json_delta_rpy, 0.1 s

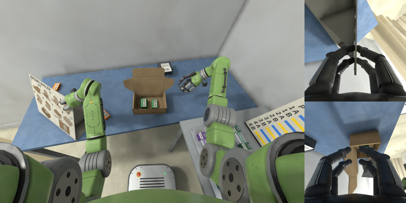R 616 -218 178, 11 63 -77, -99 17 0, 18, tips 18 -17 146, 18 17 147, -18 17 147, -18 -17 146. L 459 450 230, 8 79 -61, -73 47 50, 0, tips 18 7 146, 18 -6 146, -18 -7 147, -18 6 146. Base. Head -2 56. Camera 104 -3 770, 56 -2 -83, -3 -100 0

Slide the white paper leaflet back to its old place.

{"left": {"position": {"x": 2.2, "y": 2.0, "z": 0.0}, "rotation": {"roll": 0.0, "pitch": -0.2, "yaw": 0.9}}}
